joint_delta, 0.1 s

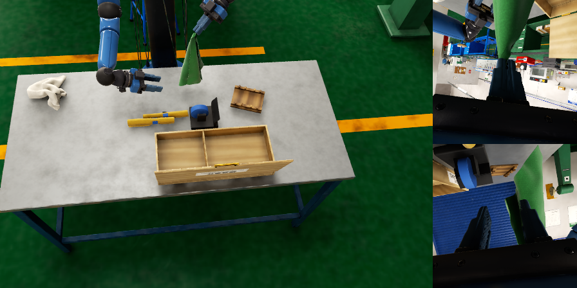R joints 7 19 70 66 -98 -95, 539 -66 1033, -4 91 -41, -100 -4 0, 44. L joints 9 8 138 52 -104 -32, 479 107 1266, 48 -70 -53, 83 56 0, 2. Torso joints 835. Base. Camera 1534 -88 2312, -46 15 -88, 18 98 8

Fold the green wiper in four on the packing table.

R486543429494492465500 L501499502502499500498 B500500500
